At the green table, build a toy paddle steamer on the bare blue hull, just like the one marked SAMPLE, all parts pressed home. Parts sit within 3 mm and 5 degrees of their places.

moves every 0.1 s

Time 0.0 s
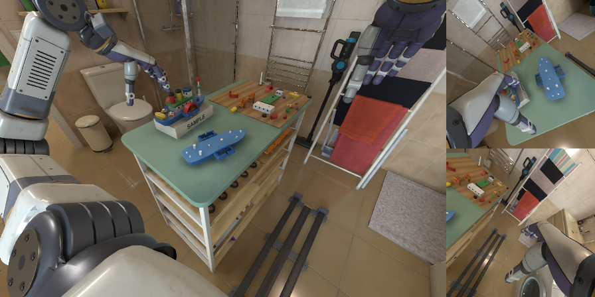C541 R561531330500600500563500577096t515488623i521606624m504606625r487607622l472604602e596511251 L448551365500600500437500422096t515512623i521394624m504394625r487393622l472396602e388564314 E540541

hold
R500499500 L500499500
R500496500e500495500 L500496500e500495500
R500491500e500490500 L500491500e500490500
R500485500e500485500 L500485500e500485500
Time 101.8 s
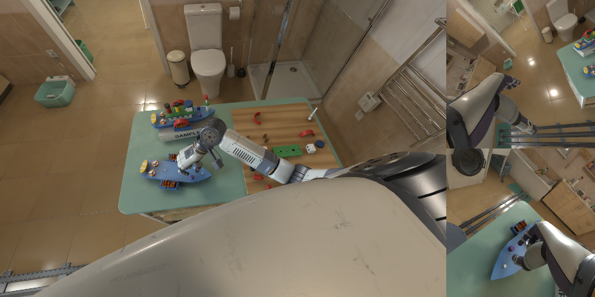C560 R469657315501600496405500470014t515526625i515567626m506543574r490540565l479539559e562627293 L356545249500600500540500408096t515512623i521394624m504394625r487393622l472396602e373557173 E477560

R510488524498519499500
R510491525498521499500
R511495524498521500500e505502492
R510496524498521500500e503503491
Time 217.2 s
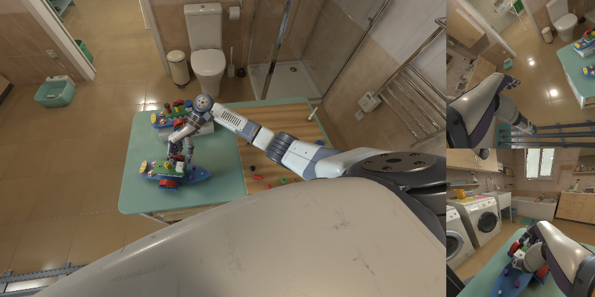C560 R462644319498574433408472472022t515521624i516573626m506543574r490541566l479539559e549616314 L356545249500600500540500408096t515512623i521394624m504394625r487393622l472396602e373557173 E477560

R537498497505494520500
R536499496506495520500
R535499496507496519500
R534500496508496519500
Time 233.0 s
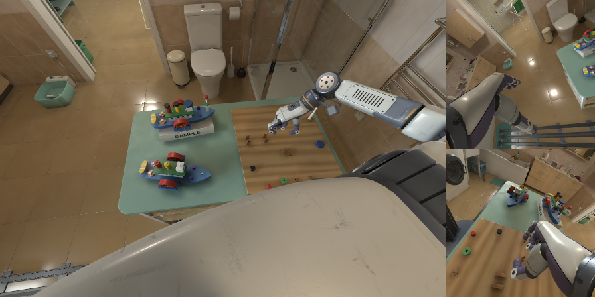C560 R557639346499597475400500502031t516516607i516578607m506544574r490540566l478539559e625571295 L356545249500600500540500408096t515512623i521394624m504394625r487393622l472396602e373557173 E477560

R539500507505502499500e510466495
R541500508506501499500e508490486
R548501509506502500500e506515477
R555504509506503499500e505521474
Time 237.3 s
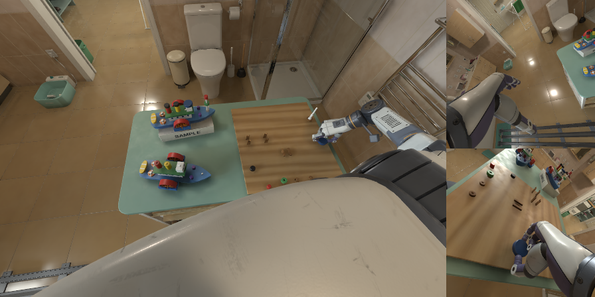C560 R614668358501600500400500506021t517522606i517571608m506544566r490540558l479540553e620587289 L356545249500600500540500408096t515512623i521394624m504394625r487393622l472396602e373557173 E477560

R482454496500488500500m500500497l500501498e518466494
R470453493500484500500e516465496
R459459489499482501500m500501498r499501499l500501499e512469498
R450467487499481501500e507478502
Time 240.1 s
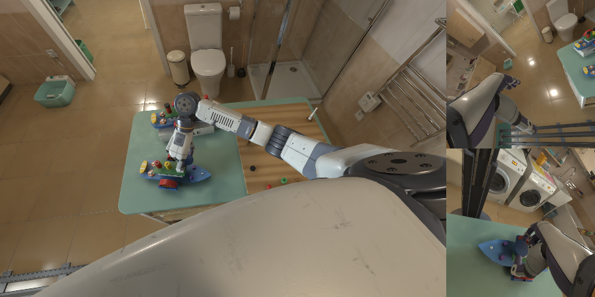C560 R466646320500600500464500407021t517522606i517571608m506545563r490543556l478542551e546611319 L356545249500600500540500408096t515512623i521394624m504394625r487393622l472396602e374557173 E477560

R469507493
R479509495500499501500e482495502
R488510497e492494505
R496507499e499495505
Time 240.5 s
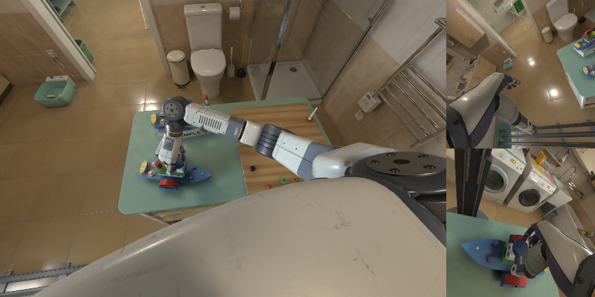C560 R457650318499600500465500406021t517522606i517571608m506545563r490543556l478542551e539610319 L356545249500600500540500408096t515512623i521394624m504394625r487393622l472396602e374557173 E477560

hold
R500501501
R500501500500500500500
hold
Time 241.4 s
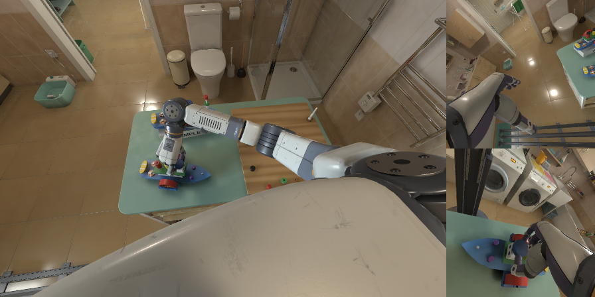C560 R457651318499600500465500406021t517522606i517571608m506545563r490543556l478542551e539610320 L356545249500600500540500408096t515512623i521394624m504394625r487393622l472396602e373557173 E477560

R501504501
R500504500
R500505500
R499506500
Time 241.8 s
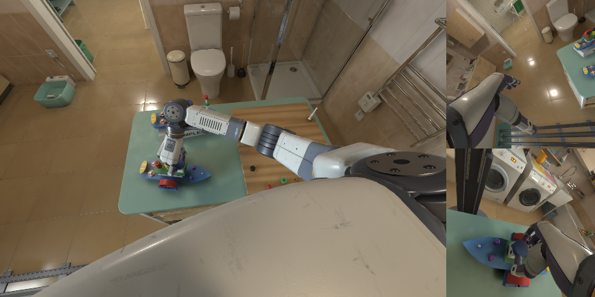C560 R457652318499600500465500406021t517522606i517571608m506545563r490543556l478542551e539610319 L356545249500600500540500408096t515512623i521394624m504394625r487393622l472396602e373557173 E477560

R500507500
hold
hold
hold
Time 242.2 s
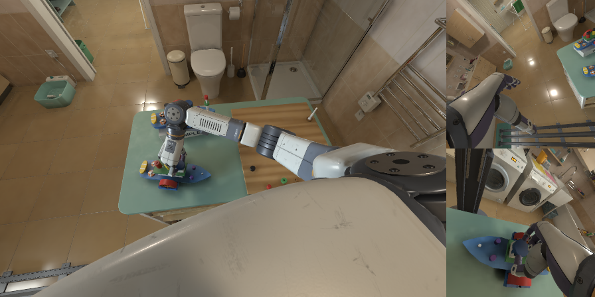C560 R457654318499600500465500406021t517522606i517571608m506545563r490543556l478542551e539611319 L356545249500600500540500408096t515512623i521394624m504394625r487393622l472396602e373557173 E477560

Rt500503499i501495498
Rt500500499i500499500
Rt500498500i500502500
Rt498496500i499504500
Rt498493502i499507500m500499503r500499502l500499501
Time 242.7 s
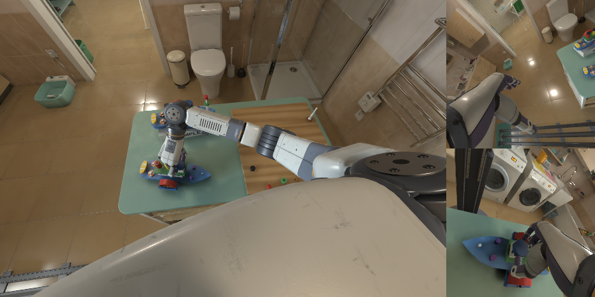C560 R457654318499600500465500406026t516519606i516574608m506545563r490543556l478542551e539611319 L356545249500600500540500408096t515512623i521394624m504394625r487393622l472396602e373557173 E477560

Rt499494502i499506500m500499507r500497503l501498505
Rt500497501m500498507r500499505l500499503
Ri500501500m500499507r500499503l501499506
R500497500m500500505r500501505l501499504
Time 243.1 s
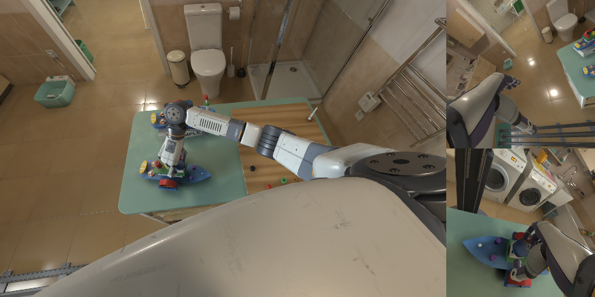C560 R457654318499600500465500406031t515515608i516579608m506543571r490541561l478540556e539611319 L356545249500600500540500408096t515512623i521394624m504394625r487393622l472396602e373557173 E477560

R500491500r500499505
R506486500499501500500m500501502r500499505l500500502
R518485499498502501500l500500501
R533488499496503503500t501505499i501495500
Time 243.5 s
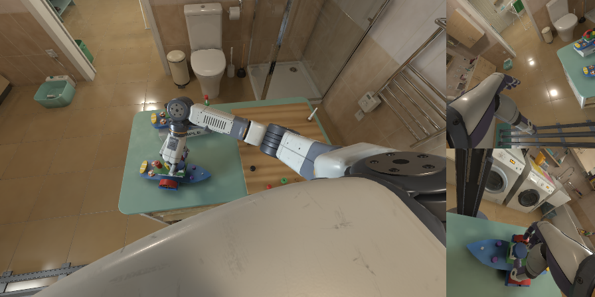C560 R461649318498600498463498407032t515515608i516579608m506544574r490540566l478539559e542610320 L356545249500600500540500408096t515512623i521394624m504394625r487393622l472396602e374557173 E477560

R546491500494504504500
R554494500492506505500
R559496499491508505500t500500499
R561498499491509506500t500502499i500497499m500500499r500500499l500500499
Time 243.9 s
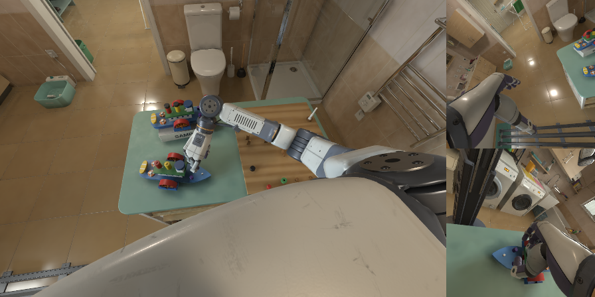C560 R482647318491599489456486411025t516519606i517574608m506544574r490540566l479539559e563612316 L356545249500600500540500408096t515512623i521394624m504394625r487393622l472396602e373557173 E477560

R562499499491510506500t500499500i500498500m500500501r500501500l501500500
R562500499491511506500t500503500i500496499m500500499r500500498l500500499
R563501499491512505500t501500500i500501500m500500501r500500501l500500501
R563501499491513504500
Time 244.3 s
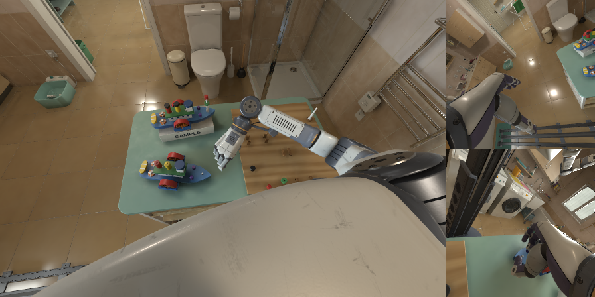C560 R505647317481596480444472422022t517521606i517572607m506544574r490540565l478539559e590609306 L356545249500600500540500408096t515512623i521394624m504394625r487393622l472396602e373557173 E477560

R561501499492513504500t500499500r500500501
R560501498493514503500
R561501498494515502500
R561501497495516501500
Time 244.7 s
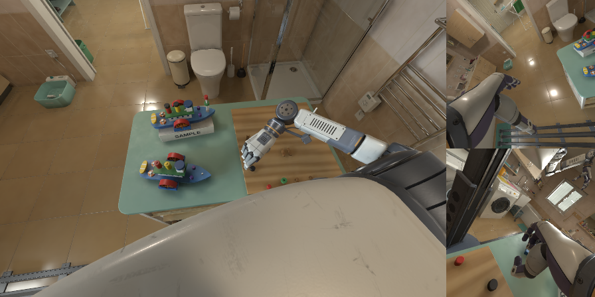C560 R529647317472593476432463437024t516520606i517573607m506544574r490540566l478539560e611598294 L356545249500600500540500408096t515512623i521394624m504394625r487393622l472396602e373557173 E477560

R562501498495516500500
R559501497496515499500
R554500498498513498500e529444487
R548500498499511497500e521455486
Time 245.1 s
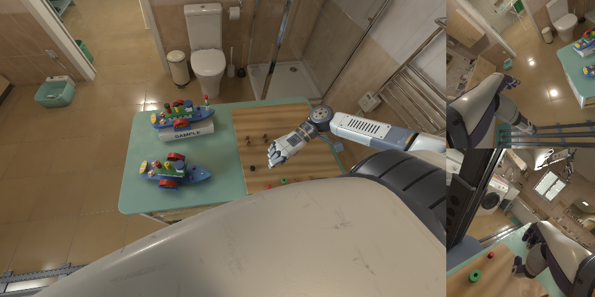C560 R550646317469592478421462452024t516520606i517573607m506544574r490540566l478539560e626578286 L356545249500600500540500408096t515512623i521394624m504394625r487393622l472396602e373557173 E477560

R548500498499511496500e515478471
R551501497499512496500e510501454
R557501496500512494500e505514444
R560500496502512493500e498522444
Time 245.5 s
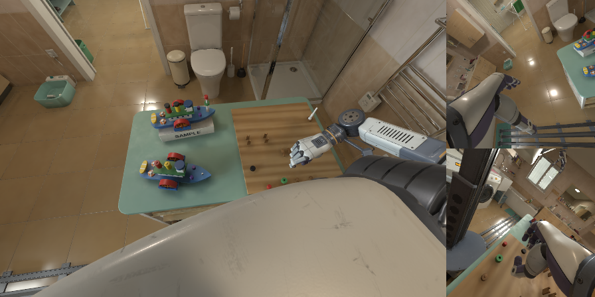C560 R571646316471594483412467466024t516520606i517573607m506544574r490540566l478539560e630575271 L356545249500600500540500408096t515512623i521394624m504394625r487393622l472396602e373557173 E477560

R561500496502511491500e492528447
R560501497502510491500e487530457
R559503498502509490500e487525468
R559505497503508490500e492512479
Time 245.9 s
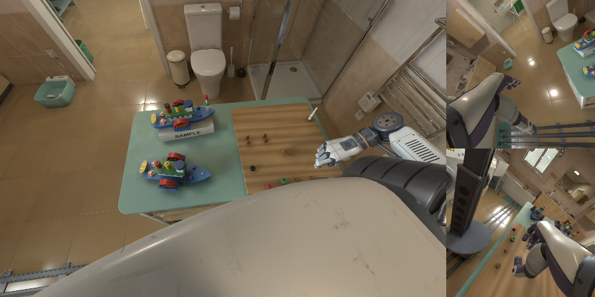C560 R595647315480597490405478477024t516520606i517573607m506544574r490540566l478539560e627585253 L356545249500600500540500408096t515512623i521394624m504394625r487393622l472396602e374557173 E477560

R558508497503506490500
R557511497503505491500
R554517497503504491500
R549523498503503492500
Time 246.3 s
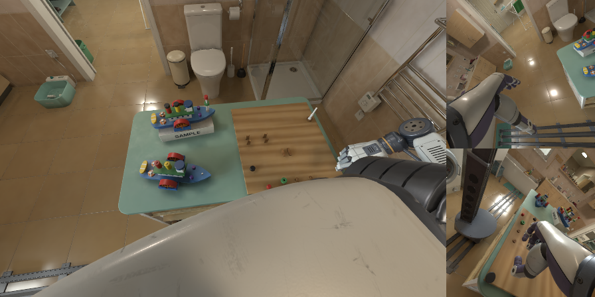C560 R617652314490599496402490483024t516520606i517573607m506544574r490540566l478539560e626585250 L356545249500600500540500408096t515512623i521394624m504394625r487393622l472396602e373557173 E477560

R539528499502502493500
R529530499502501494500
R519530499502501495500e499505508
R511527500502500496500
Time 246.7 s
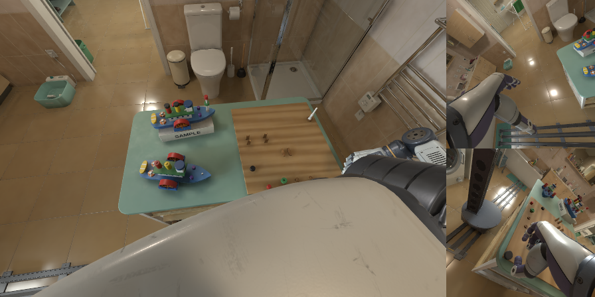C560 R628663314497600499401497485024t516520606i517573607m506544574r490540566l478539560e626587252 L356545249500600500540500408096t515512623i521394624m504394625r487393622l472396602e373557173 E477560

R505522500501500497500
R501516500
R500509500500500499500
hold
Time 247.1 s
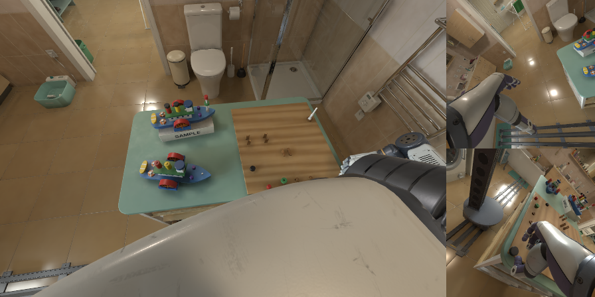C560 R629668314499600499401499485024t516520606i517573607m506544574r490540566l478539560e625589254 L356545249500600500540500408096t515512623i521394624m504394625r487393622l472396602e373557173 E477560

R500501500
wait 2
R500503500
R500507500
R499511500501500499500
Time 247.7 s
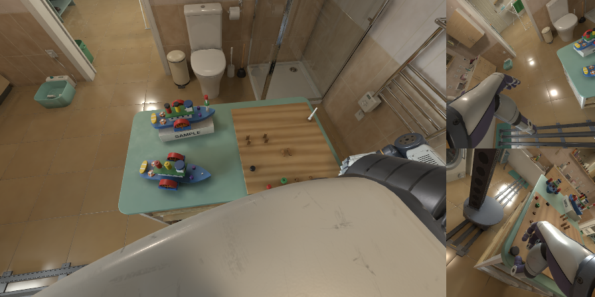C560 R629670314499600499401499485024t516520606i517573607m506544574r490540566l478539560e625589255 L356545249500600500540500408096t515512623i521394624m504394625r487393622l472396602e373557173 E477560

R499513501
R499513500
R500513500t500505500i500496500
R500510500
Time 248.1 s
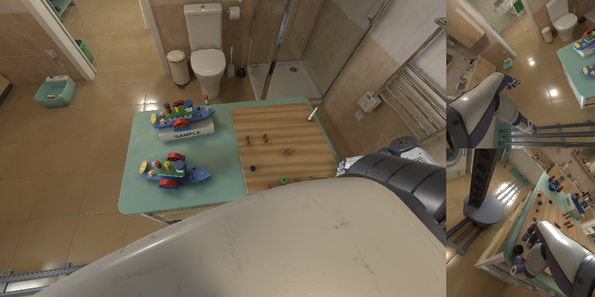C560 R628674314500600500401500485024t516520606i517573607m506544574r490540566l478539560e624592256 L356545249500600500540500408096t515512623i521394624m504394625r487393622l472396602e373557173 E477560

R500507500t501504500i501496500
R500504500t501502500i501496500
Rt501502500i501496500
Ri500496500
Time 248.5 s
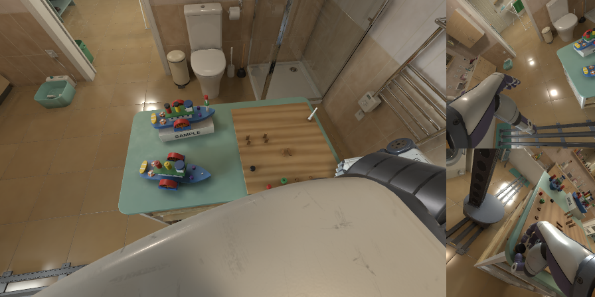C560 R628677314500600500401500485015t517525606i518567607m506544574r490540566l478539560e623593257 L356545249500600500540500408096t515512623i521394624m504394625r487393622l472396602e373557173 E477560

Rt500503500i500496501
Rt500503500i500496501
Rt500503500i500495500
Rt500500499i500499499
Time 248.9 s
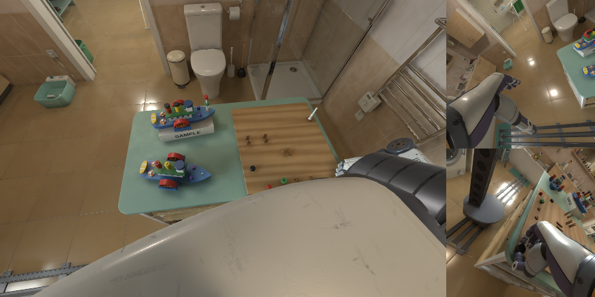C560 R628676314500600500401500485011t517528607i518563608m506544574r490540566l478539560e623593257 L356545249500600500540500408096t515512623i521394624m504394625r487393622l472396602e374557173 E477560

Rt500503498i501496497m500500498r500500498l501500498
Rt500507497i501494496m500500497r500500497
R500497500m500500497l501500497
R500490500t501504499i501494499m500500497r500500497
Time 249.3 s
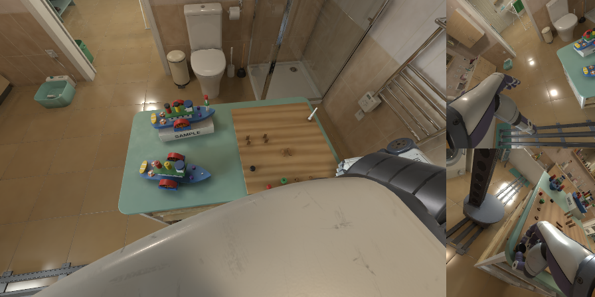C560 R628676314500600500401500485010t517529606i518563607m506544572r490540564l479539558e623593256 L356545249500600500540500408096t515512623i521394624m504394625r487393622l472396602e373557173 E477560

R499481500i501494498m500500497r500500497l501500497
R498471500m500500497r500500497
R492462500t500503499i501495498m500500497r500500497l500500498
R485454500500499500500t499502499i501496498m500500497r500500497l500500498
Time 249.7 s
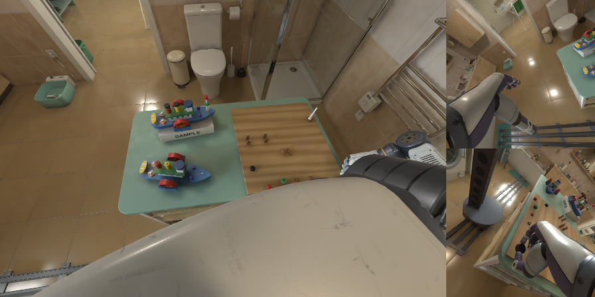C560 R626664314500600500401500485010t518529607i518563608m507544568r490540560l479539554e625588252 L356545249500600500540500408096t515512623i521394624m504394625r487393622l472396602e373557173 E477560

R474452501i501495498m500500497r500501498e500494480
R464455501499498500500t499504498i501494497m500500497r500501498l500501498e498498482
R454461502m500500497e496503486
R447470502500498501500t500505497i501493496m500501498r499501498e492512490
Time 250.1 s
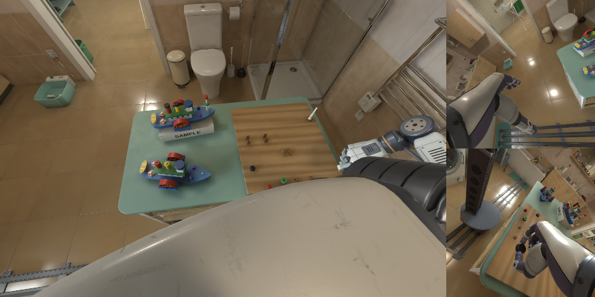C560 R615649315501600500401501483010t518529607i518563608m507544564r491541558l479540552e625586245 L356545249500600500540500408096t515512623i521394624m504394625r487393622l472396602e373557173 E477560

R442479502500497501500t500506497i501492496l500501499e490517495
R440487503500497501500m500501499r499501499
R438492503500496501500r500501499l500501499
R438496503500496501500r500502499
